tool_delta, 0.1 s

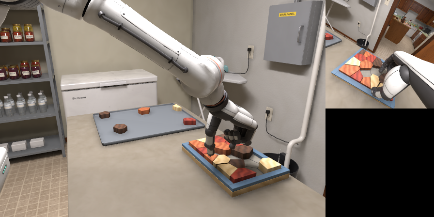R 181 351 658, -7 98 17, 90 -1 44, 39, tips 21 24 177, 21 108 178, 9 62 105, -14 57 93, -31 56 83. Base. Camera 1283, -1 32 95, 100 2 0

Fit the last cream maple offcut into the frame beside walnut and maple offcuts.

R498500500500500500499t500500500i500500500m500500500r500500500l500500500 B500505500
